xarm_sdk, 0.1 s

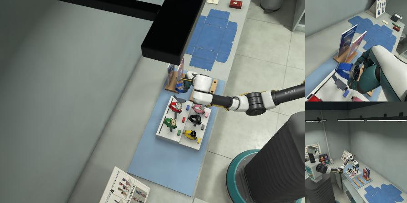R 590 -395 262, 30 -4 -95, -18 -98 -1, 24, tips 15 20 124, 15 72 125, 6 45 62, -10 43 56, -22 42 51. Base. Camera 767 325 1397, 0 -50 -87, -99 11 -7
arm.set_servo_cartesian([590.2, -394.7, 262.0, -179.3, -17.4, -10.8])
arm.set_gripper_position(209)
arm.move_thumb(14.8, 20.1, 124.3)
arm.move_index(14.8, 72.3, 125.5)
arm.move_middle(6.5, 45.1, 62.4)
arm.move_ring(-10.0, 43.4, 55.7)
arm.move_little(-21.8, 41.9, 50.9)
base.move(0.0, 0.0, 0.0)

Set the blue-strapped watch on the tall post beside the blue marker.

arm.set_servo_cartesian([597.6, -384.4, 225.7, -179.9, -18.1, -22.7])
arm.set_gripper_position(75)
arm.move_thumb(16.0, 34.5, 122.1)
arm.move_index(16.7, 57.4, 122.5)
arm.move_middle(6.5, 44.3, 63.0)
arm.move_ring(-10.1, 43.6, 55.5)
arm.move_little(-21.4, 41.9, 50.9)
